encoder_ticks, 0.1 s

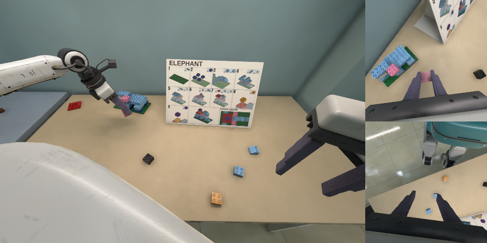R joints 107 37 -83 118 -69 99 -97, 349 -120 233, 0 0 -100, 0 100 0, 70. L joints 97 98 -100 106 -86 69 -14, 408 492 97, 31 -13 -94, -37 -93 1, 30. Torso joints 294. Base. Head 30 47. Camera 139 40 504, 60 34 -73, 50 -87 0
3270,2468,1108,3389,1261,3171,950,70,3153,3159,915,3255,1066,2830,1887,30,294,0,0,2048,2390,2578

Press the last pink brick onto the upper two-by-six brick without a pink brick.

3270,2468,1108,3389,1261,3171,949,70,3151,3088,941,3158,1037,2844,1999,0,294,0,0,2048,2389,2578
